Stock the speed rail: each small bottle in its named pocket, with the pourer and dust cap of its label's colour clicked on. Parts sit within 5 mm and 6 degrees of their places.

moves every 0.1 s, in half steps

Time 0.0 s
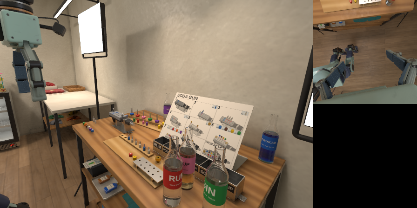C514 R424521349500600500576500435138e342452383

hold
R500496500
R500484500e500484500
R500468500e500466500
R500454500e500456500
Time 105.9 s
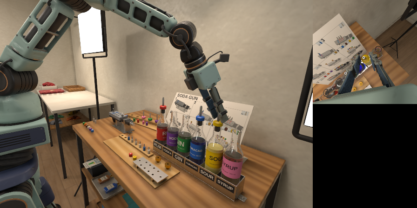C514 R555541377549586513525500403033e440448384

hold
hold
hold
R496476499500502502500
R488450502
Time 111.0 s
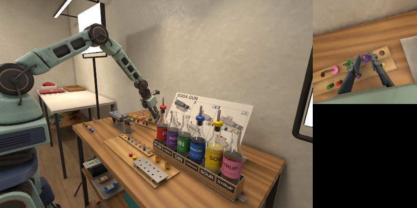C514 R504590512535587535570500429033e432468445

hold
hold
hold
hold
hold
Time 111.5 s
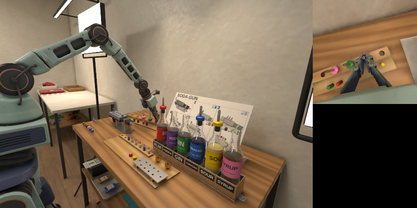C514 R504590512535587535570500429008e432468445

hold
hold
hold
R498480500
R498458498
R500440490
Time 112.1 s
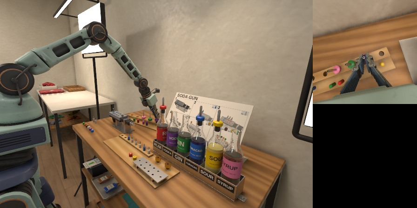C514 R504587512535587535570500429007e431465444

R501436478500502500500e474456484
R505434452500506500500e474448470
R505434430500508500500
R508440412498508502500
R508446408498508502500
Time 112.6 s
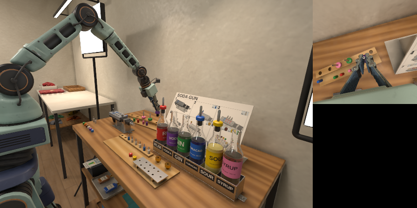C514 R505569500537586534567500426007e425451433

R510450408500510500500
R514448411500512500500
R518446410498512502500
R522448410498514502500
R526450409500514500500
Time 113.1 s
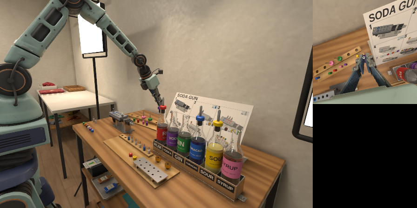C514 R509555475540587530559500419007e420439419

R528450411500514500500
R530452412498514500500
R534454414498514500500
R536454413500516500500
R534456410500516500500
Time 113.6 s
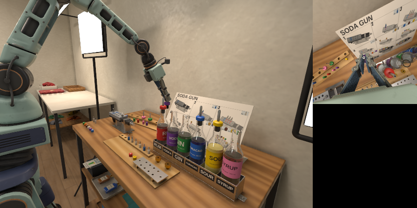C514 R518540449544586524546500411007e415433408

R529462407500516500500
R523468404500516500500
R513476405500516500500
R504484410498514500500
R497492429498512500500
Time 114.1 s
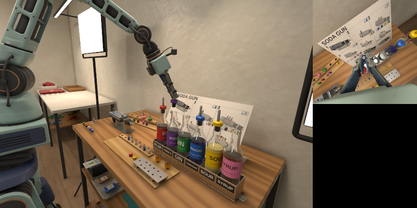C514 R522532423547586517534500406007e412430400

R496498451500508500500
R496500471500506500500
R498502486
R499500496
R500500498
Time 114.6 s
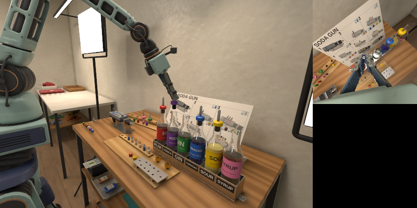C514 R521532416548586515529500404007e411430398

hold
hold
R500508500
R502516500
R502522500
R500522500
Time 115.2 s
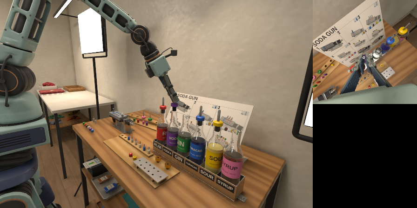C514 R522535416548587515529500404007e412430398

R500526500
R500532500
R500522500
hold
hold
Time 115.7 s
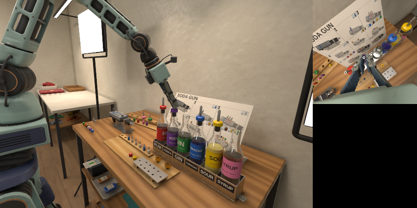C514 R522541416548586515529500404007e415431398

R500500500
R500504500500500502500
R500516500499500504500
R500528500497500506500
R500538500
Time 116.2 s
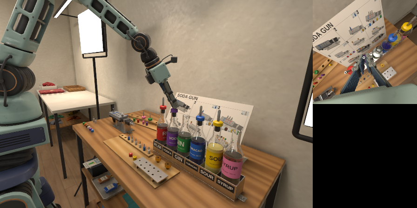C514 R522541416547587515529500404007e416432399

R498542500499500508500
R498544500499500508500
R498540500
R498524500499500504500
R498504500500500500500
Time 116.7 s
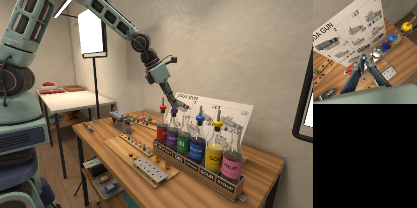C514 R522541416548587515529500404007e416432399

R500494500500500500500
R500488500
hold
hold
hold
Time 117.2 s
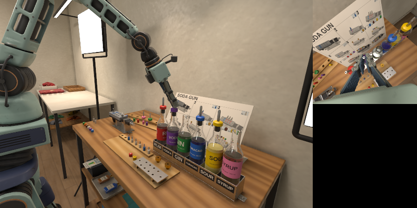C514 R522540416547587514529500404007e415431399

hold
hold
R498502500
R498506500500500500526
hold
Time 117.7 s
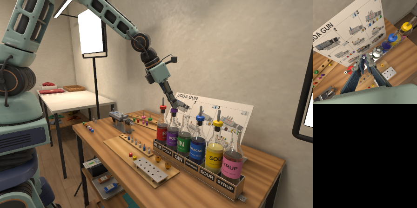C514 R522541416548587514529500404011e415431399

R498502500
hold
hold
hold
hold
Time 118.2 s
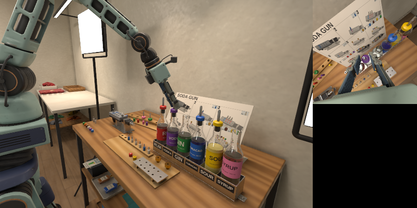C514 R522541416547587515529500404033e415431399

hold
R506478503
R515456510
R522458530500496498500
R522478552500494500500
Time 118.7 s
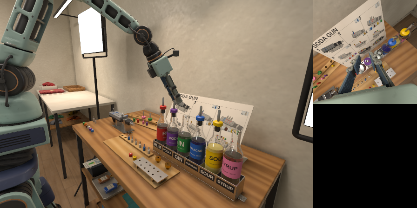C514 R524534418548587515530500405033e414431400

R511500575500490500500
R492514590500486500500
R473526597500484500500
R466530602500482498500
R462538599500482498500
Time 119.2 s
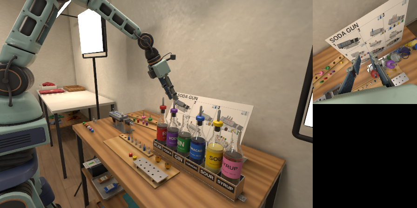C514 R521538442545587521542500409033e416433407

R463540595500482500500
R462542597502482500500
R461542597502484500500
R461544595500484500500
R462544597500484500500
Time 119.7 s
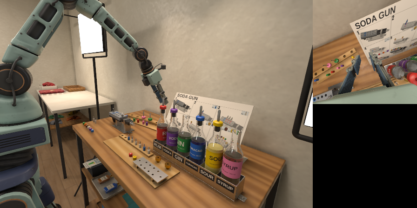C514 R511550468541587528556500417033e419437416

R465544594500484500500
R463546595502484500500
R463546593502486500500
R465546594500486500500
R465548596500484500500
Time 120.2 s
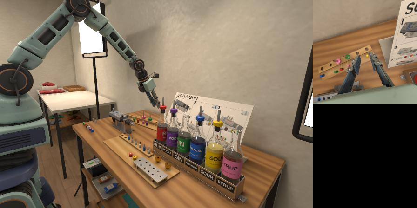C514 R503561491537587533566500425033e421445429

R465548596500486500500
R465548592502488500500
R465546592502488500500
R472540579502490500500
R481528558500492498500
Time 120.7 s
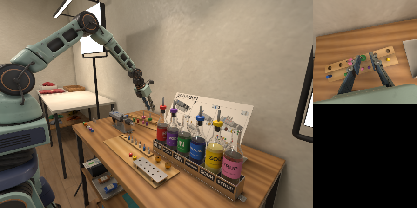C514 R493574517533587537575500433033e422458444

R489514529
R497504508502498500500
hold
hold
R502516500
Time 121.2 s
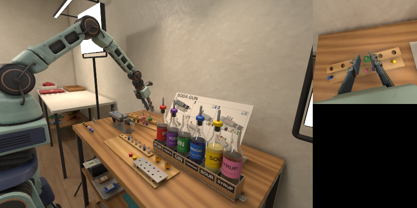C514 R492577522532587538577500436033e423460446

R502534498
R502548498
R500548500
R500540500
R500530500
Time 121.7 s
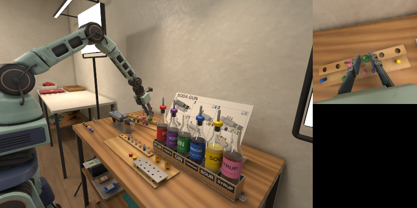C514 R492588522532587538577500436033e426466448

R502514500
hold
R500500500
R500500500500500500466
hold
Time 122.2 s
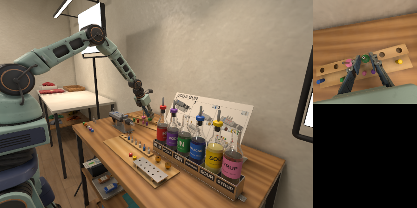C514 R492590522532587539577500436030e427467449

hold
hold
hold
hold
hold
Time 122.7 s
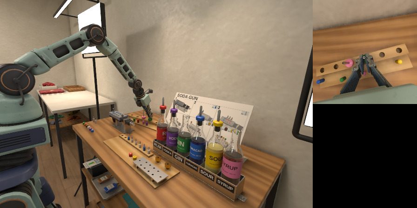C514 R492590522532587539577500436007e427467449

hold
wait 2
R500478500
R500456498
R502440488
R506438475500502500500
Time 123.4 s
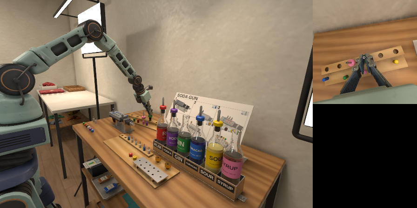C514 R492582521532586539577500436007e425462446

R514438448500504500500e485450465
R522440423500508500500e489446452
R528446409498510500500
R531452406498510502500
R531454408500510502500
